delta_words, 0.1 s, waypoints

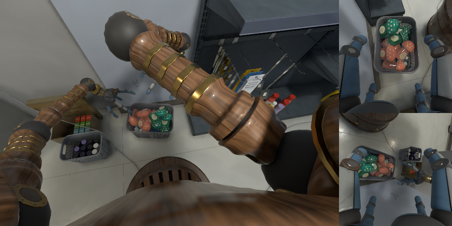R -75 672 540, -50 80 -33, -80 -28 53, 195, tips 0 -110 179, 109 0 179, 0 109 179, -109 0 179. L -334 906 548, 59 81 -3, 54 -42 -73, 195, tips 0 110 179, 110 0 179, 0 -110 179, -110 0 179. Camera 1324, 0 88 47, 100 0 0

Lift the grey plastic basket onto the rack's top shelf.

R right 1 down 46 tipaway 0t500500500m500500500r500500500 L right 1 down 36
